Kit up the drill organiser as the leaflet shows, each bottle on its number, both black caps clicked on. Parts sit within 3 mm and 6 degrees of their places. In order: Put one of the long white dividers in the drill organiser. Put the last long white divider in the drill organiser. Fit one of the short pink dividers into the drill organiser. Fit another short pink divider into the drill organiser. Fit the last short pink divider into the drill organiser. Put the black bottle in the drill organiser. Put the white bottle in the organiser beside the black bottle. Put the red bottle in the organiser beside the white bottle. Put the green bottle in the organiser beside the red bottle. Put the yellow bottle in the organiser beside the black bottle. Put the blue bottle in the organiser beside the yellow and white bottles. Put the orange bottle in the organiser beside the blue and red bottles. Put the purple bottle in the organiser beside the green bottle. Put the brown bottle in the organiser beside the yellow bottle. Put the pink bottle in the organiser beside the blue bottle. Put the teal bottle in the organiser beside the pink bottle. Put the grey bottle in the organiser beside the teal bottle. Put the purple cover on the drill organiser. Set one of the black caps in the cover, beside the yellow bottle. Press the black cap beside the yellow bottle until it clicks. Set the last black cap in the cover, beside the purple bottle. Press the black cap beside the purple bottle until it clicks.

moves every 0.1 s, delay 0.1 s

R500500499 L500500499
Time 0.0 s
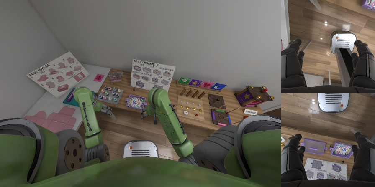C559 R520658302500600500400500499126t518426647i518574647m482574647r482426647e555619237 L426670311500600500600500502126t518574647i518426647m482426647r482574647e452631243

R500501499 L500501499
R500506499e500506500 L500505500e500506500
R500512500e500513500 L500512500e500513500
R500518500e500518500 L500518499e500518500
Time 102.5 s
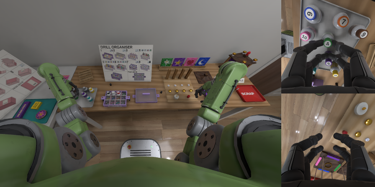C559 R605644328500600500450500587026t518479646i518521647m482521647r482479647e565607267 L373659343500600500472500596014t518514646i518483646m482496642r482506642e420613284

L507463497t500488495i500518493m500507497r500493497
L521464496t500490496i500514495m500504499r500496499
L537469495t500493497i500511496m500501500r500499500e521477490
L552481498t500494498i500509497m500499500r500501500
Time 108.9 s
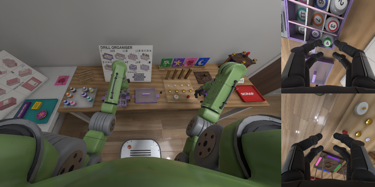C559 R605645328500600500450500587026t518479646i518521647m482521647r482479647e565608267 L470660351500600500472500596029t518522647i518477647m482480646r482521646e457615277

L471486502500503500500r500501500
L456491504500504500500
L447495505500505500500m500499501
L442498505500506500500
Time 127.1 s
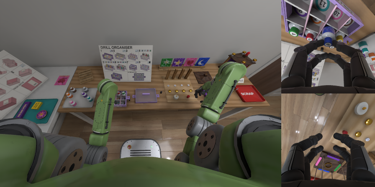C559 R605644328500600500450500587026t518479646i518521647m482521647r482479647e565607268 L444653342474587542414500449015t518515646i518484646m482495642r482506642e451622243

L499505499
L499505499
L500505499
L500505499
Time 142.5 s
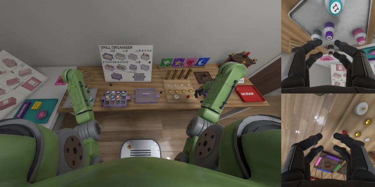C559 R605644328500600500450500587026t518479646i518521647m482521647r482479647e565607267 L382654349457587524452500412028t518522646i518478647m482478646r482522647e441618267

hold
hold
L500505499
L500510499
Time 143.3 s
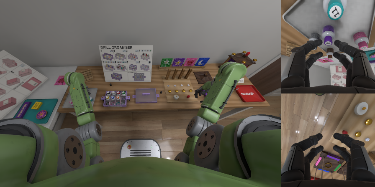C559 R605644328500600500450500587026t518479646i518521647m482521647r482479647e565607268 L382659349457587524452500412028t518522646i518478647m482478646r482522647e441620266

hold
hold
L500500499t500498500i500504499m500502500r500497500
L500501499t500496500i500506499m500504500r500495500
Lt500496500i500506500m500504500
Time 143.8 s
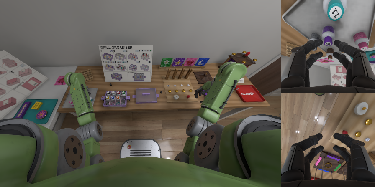C559 R605644328500600500450500587026t518479646i518521647m482521647r482479647e565607268 L382659349456587524452500412026t518521646i518479647m482479646r482521647e441622266

Lt500496500i500505500m500504500r500495500
Lt500496500m500504500r500496500
Lt500495498i500508497m500507497r500493497
Lt500485493i500524488m500522490r500478489
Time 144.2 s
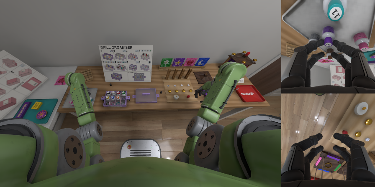C559 R605644328500600500450500587026t518479646i518521647m482521647r482479647e565607268 L382659349456587524452500412018t518517647i518483647m482484646r482515647e441622266

Lt500476487i500537478m500533481r500467480
L501498499t500475487i500536478m500528483
L501491499i500537479m500524486r500476486
L504483500500501500500i500536479
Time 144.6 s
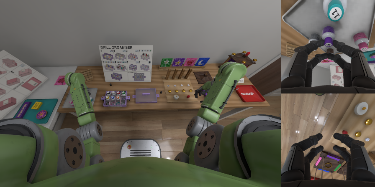C559 R605644328500600500450500587026t518479646i518521647m482521647r482479647e565607268 L382659349457587524452500412014t518515645i518485646m482495641r482504641e441622266

L517478503499504500500t500476488i500535480m500523487r500477487
L532478506499506500500r500478487
L546480510500508500500t500477489i500534481m500522487
L555483512500509500500t500478489i500533482m500521488r500480488
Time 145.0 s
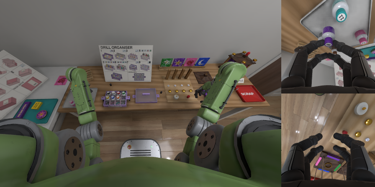C559 R605644328500600500450500587026t518479646i518521647m482521647r482479647e565607267 L392650352458587526447500415014t518516645i518486646m482494642r482504642e443620266

L560486512500510500500t500479490i500532483m500520489r500480489
L561488512500511499500i500531483m500519489r500481489
L561489508500512499500i500531484
L562491503500512499500t500480491m500519490r500482490
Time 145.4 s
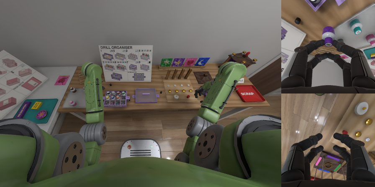C559 R605644328500600500450500587026t518479646i518521647m482521647r482479647e565607268 L417644357462587533434499425014t518516645i518485646m482494642r482504642e448618265

L562493494500512499500i500530485m500518490
L561496486500512499500
L558499477500511499500
L554503471500511500500
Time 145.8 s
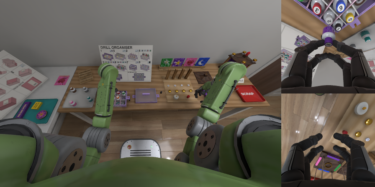C559 R605644328500600500450500587026t518479646i518521647m482521647r482479647e565607267 L444642354468587539422500437014t518516645i518485646m482494642r482504642e453617260

L547509470499509500500t500481492i500529486m500517491r500483491
L537514475499507499500
L522519484500505499500i500528486m500516491r500484491
L509520492500503499500t500482492i500527487m500515492r500485492
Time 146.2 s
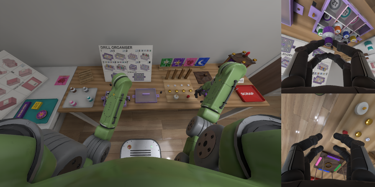C559 R605644328500600500450500587026t518479646i518521647m482521647r482479647e565607268 L463646344473586542415499447014t518516646i518486646m482494642r482505642e454618250

L503512497i500526487r500486492
Lt500483493i500525488m500513493r500487493
Li500524488
L499500499t500484493m500513494
Li500523489m500512494r500488494
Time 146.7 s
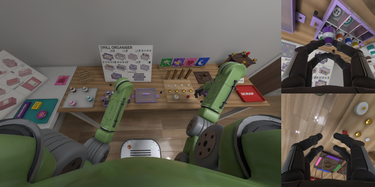C559 R605644328500600500450500587026t518479646i518521647m482521647r482479647e565607268 L464650342474587543414500449015t518516646i518486646m482494642r482505642e453620248

L499501499
L500501499r500489494
L500503499
L500504499
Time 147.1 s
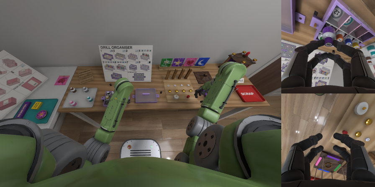C559 R605644328500600500450500587026t518479646i518521647m482521647r482479647e565607268 L464651342474587543414500449015t518516646i518486646m482494643r482505642e453620247

L499505499
L499505499
L500505499
L500505499
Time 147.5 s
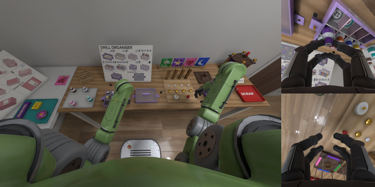C559 R605644328500600500450500587026t518479646i518521647m482521647r482479647e565607268 L464653342474587543414500449015t518516646i518486646m482494643r482505642e453621247

L499505499
L499505499
L500505499
L500505499
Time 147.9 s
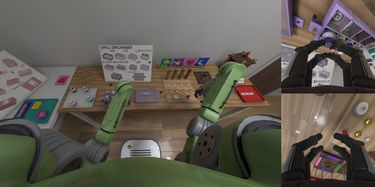C559 R605644328500600500450500587026t518479646i518521647m482521647r482479647e565607268 L464656342474587543414500449015t518516646i518486646m482494643r482505642e452621247

L499505499
L499505499
L499505499
L500504499
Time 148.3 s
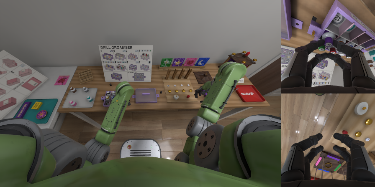C559 R605644328500600500450500587026t518479646i518521647m482521647r482479647e565607268 L464658342474587543414500449015t518516646i518486646m482494643r482505642e452622246

L500502499
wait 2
Lt500492497i500512495m500506497r500494497
L499499499t501500500i500501500m500501500r500499500
Lt500501500i500499500m500499500r500501500
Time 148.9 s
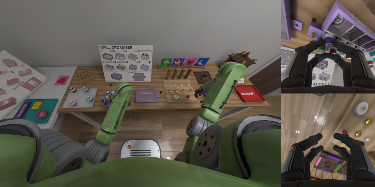C559 R605644328500600500450500587026t518479646i518521647m482521647r482479647e565607268 L465659342474587543414500449015t518517646i518485646m482494643r482505643e452622246

Lt500501500i500499500m500499500r500501500
Lt500502500i500498500m500498500r500502500
Lt500503500i500498500m500497500r500502500
Lt500505500i500495500m500491502r500510502
Lt500503500m500490503r500511503
Lt500501500m500491503r500511503
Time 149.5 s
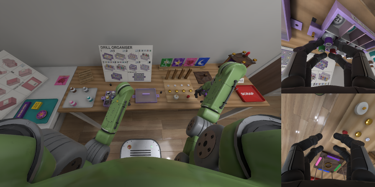C559 R605644328500600500450500587026t518479646i518521647m482521647r482479647e565607268 L464659342474587543414500449024t518521646i518481647m482489644r482509643e452622246

L499498499m500494502r500507502
L499491499m500496501r500504501
L497484500r500503500
L484482504500499500500r500502500
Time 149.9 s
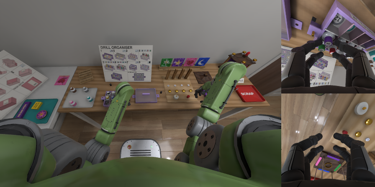C559 R605644328500600500450500587026t518479646i518521647m482521647r482479647e565607268 L464657342474587543414500449028t518522646i518478647m482480647r482520646e452622246

L468484509500498500500m500499500
L454488513500497500500
L446491515500496500500
L442494516500496500500
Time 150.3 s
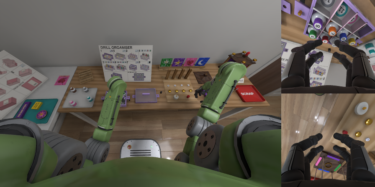C559 R605644328500600500450500587026t518479646i518521647m482521647r482479647e565607268 L452651346474587542415500447028t518522646i518478647m482478647r482522646e452620248

L441495517500496501500
L440495517501495501500
L440495517501495501500
L440496516501495501500
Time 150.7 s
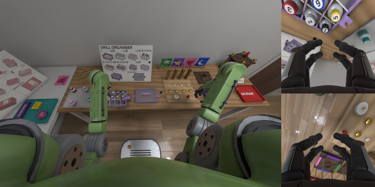C559 R605644328500600500450500587026t518479646i518521647m482521647r482479647e565607268 L427649353471587540419500441028t518522646i518478647m482478647r482522646e450620256

L440495517501495501500
L440496517500495501500
L440495516500495501500
L440497514500495501500
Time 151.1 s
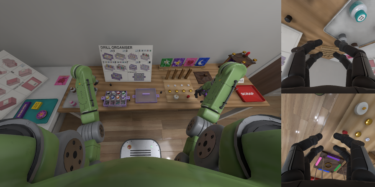C559 R605644328500600500450500587026t518479646i518521647m482521647r482479647e565607268 L402647361468587538423500436028t518522646i518478647m482478647r482522646e443618268

L440499511501495500500
L440503505501496500500
L441507500501496501500
L448511494501496501500
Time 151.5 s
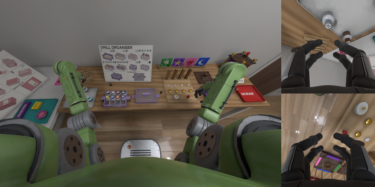C559 R605644328500600500450500587026t518479646i518521647m482521647r482479647e565607267 L376647365467587535428500431028t518522646i518478647m482478647r482522646e432614278

L457512490500497501500
L471513491500498501500
L484512495
L494507498
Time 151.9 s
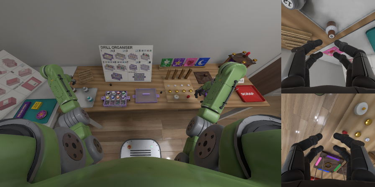C559 R605644328500600500450500587026t518479646i518521647m482521647r482479647e565607267 L357653362465587534431500428028t518522646i518478647m482478647r482522646e424613280

Le499515501
Le500513501
hold
hold
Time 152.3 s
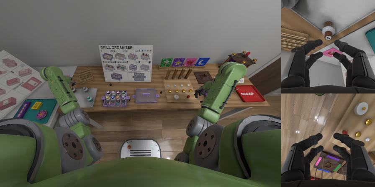C559 R605644328500600500450500587026t518479646i518521647m482521647r482479647e565607267 L355655362464587534431500428028t518522646i518478647m482478647r482522646e423616280

L501504498
L501509497
L501510497
L501507499
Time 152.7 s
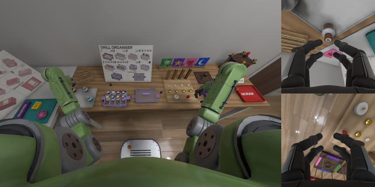C559 R605644328500600500450500587026t518479646i518521647m482521647r482479647e565607267 L356657362464587534431500428028t518522646i518478647m482478647r482522646e424617280

hold
L500501499
hold
hold
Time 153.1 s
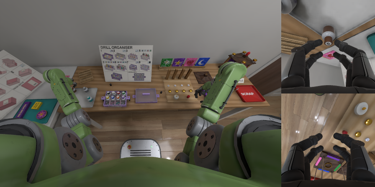C559 R605644328500600500450500587026t518479646i518521647m482521647r482479647e565607267 L356659362464587534431500428028t518522646i518478647m482478647r482522646e424618279

L501499499
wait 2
L501498499
hold
L501499499
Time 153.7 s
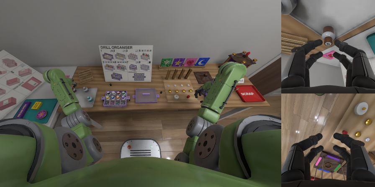C559 R605644328500600500450500587026t518479646i518521647m482521647r482479647e565607267 L356659361464587534431500428028t518522646i518478647m482478647r482522646e424618279

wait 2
L500500499t500495500i500505500m500505500r500496500
L500501499
Li500505500m500505500r500496500
Lt500496500i500505500m500504500r500496500
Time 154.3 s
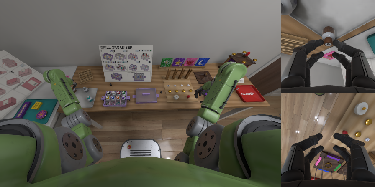C559 R605644328500600500450500587026t518479646i518521647m482521647r482479647e565607267 L356659361464587534431500428020t518518646i518482647m482482647r482519646e424618279

Lt500499500i500502500m500501500r500499500
Lt500489496i500517493m500516493r500485494
Lt500479490i500531483m500530484r500471485
Lt500475486i500536478m500533480r500468481
L500497500t500478489i500531483m500519489r500480489
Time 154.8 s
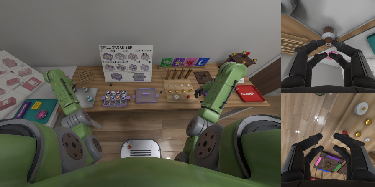C559 R605644328500600500450500587026t518479646i518521647m482521647r482479647e565607267 L356659361464587534431500428015t518516646i518485646m482495642r482507642e424618279

L501490499t500478490i500530484r500481490
L504482498500499500500i500530485m500518491
L516476495501498500500t500479491r500482491
L530475491500497500500i500529486m500517491
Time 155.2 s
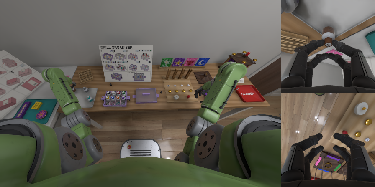C559 R605644328500600500450500587026t518479646i518521647m482521647r482479647e565607267 L357655361464587534431500427014t518515646i518485646m482496642r482506642e424617279

L546480487500496500500t500481491i500528486m500516491r500484492
L557486484500495500500t500483492i500525488m500513493r500486493
L562491482500495500500t500485494i500522490m500511495r500489495
L563493482499495499500t500486494i500521491m500509496r500491496
